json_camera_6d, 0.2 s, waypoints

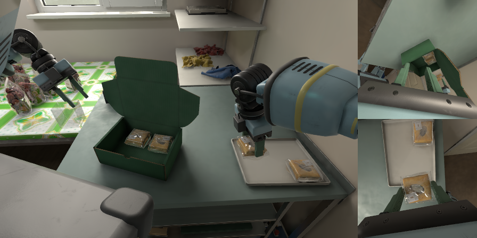R 219 72 535, 26 74 62, 17 60 -78, 68. L -341 -66 607, 55 76 35, 74 -64 21, 40. Base. Camera 503, -1 -80 -61
{"right": {"position": [0.219, 0.072, 0.535], "rotation": [0.950, -0.310, -0.026, 0.173, 0.596, -0.784], "gripper": 0.068}, "left": {"position": [-0.341, -0.066, 0.607], "rotation": [-0.385, -0.140, 0.912, 0.741, -0.636, 0.215], "gripper": 0.040}, "base": [0.000, 0.000, 0.000]}

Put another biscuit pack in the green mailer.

{"right": {"position": [0.119, 0.063, 0.515], "rotation": [0.855, -0.467, 0.225, 0.473, 0.526, -0.706], "gripper": 0.066}, "left": {"position": [-0.342, -0.065, 0.608], "rotation": [-0.384, -0.145, 0.912, 0.741, -0.638, 0.211], "gripper": 0.040}, "base": [0.000, 0.000, 0.000]}
